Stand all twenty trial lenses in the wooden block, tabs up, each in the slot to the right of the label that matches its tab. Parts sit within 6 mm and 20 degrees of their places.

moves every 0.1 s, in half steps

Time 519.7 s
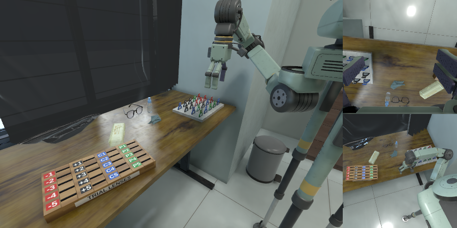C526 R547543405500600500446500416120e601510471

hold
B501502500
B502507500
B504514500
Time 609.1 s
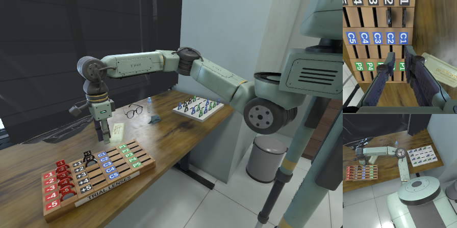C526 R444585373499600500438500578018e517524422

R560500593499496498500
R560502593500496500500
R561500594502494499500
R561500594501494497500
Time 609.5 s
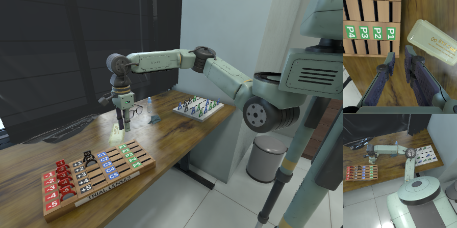C526 R457585394499600500435499576018e535523434

R558500594499494498500
R561500594500492500500
R560500593502492499500
R558500589501494497500
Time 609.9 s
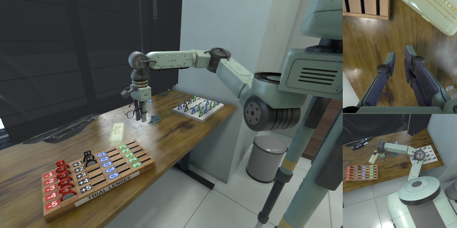C526 R470585415499600500431499572018e554525442

R559500591499494498500
R559500591500492500500
R561500594502492499500
R559500591502492499500
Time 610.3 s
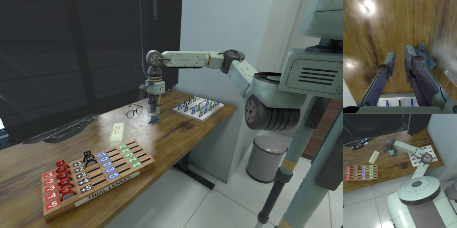C526 R484584435500600500427500568018e572527445

R557500592502492499500
R560500593502494499500
R560500593500494500500
R560500593500494500500
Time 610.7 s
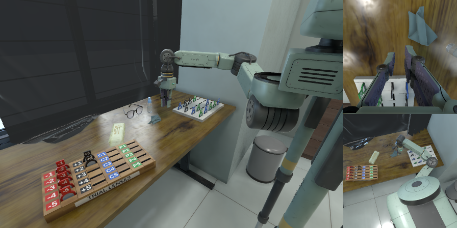C526 R497584456499600500423500564018e586530445

R559500591
R560500593502498499500
R557500592
R560500593
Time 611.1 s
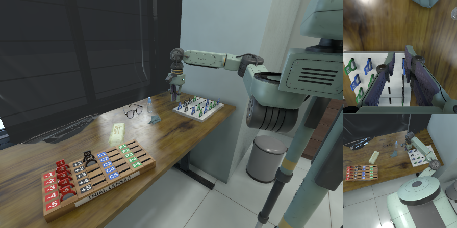C526 R510584476499600500422500563018e594532444

R560502593
R558504589
R551510579
R541518564
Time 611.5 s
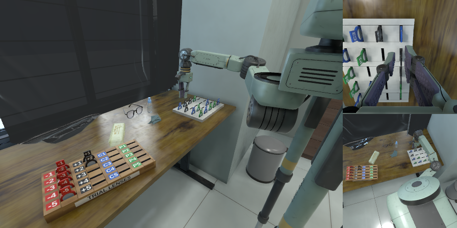C526 R522586495499600500422500563018e597534444

R526522541502498499500
R514522522
R505514509
hold
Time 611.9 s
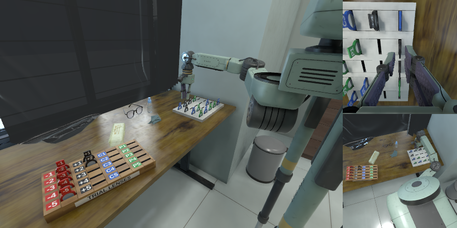C526 R525590499500600500422500562018e597536444

hold
hold
R498512501500502500500
R497526499
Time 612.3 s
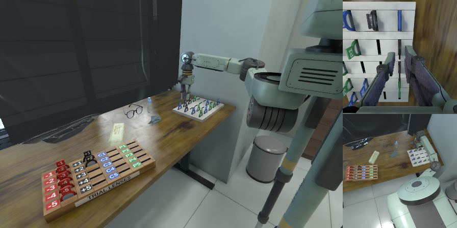C526 R525592499500600500422500563018e597536445

R499528498
R502520499500500500482
R500514500
R500510500
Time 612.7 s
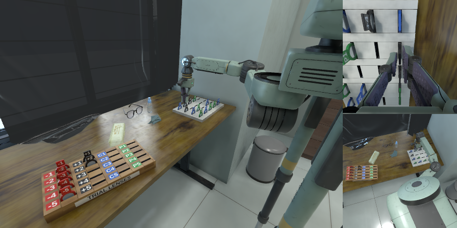C526 R525596499500600500422500563010e598539445

hold
hold
hold
R500476500
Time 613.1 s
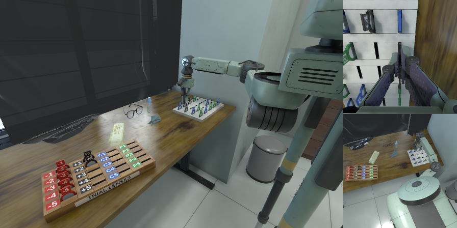C526 R525596499500600500422500563003e598539445

R499450498
R492422489
R483412473
R468424444
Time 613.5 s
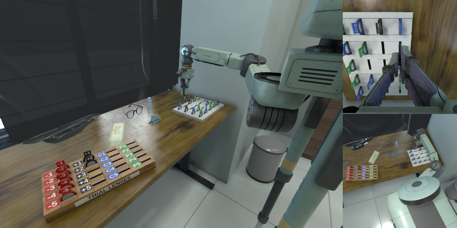C526 R522579495500600501422499563003e597531444

R455454424
R446478411
R443490404498502501500
R445498405498504501500
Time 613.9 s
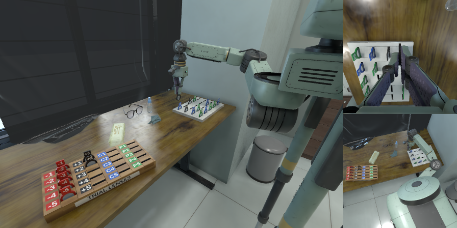C526 R511574475500600501423499564003e595526443

R443502404497506499500
R443502404497506499500
R443500404498506501500
R443500404498506501500
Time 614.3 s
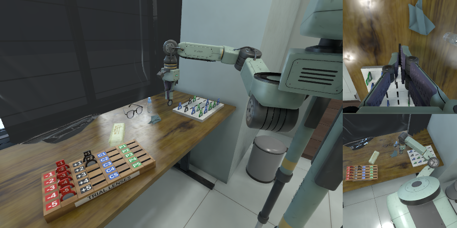C526 R498574453500600500426500567003e589524443

R443502405500506500500
R443502405500508500500
R445500405498508501500
R446500406498508501500
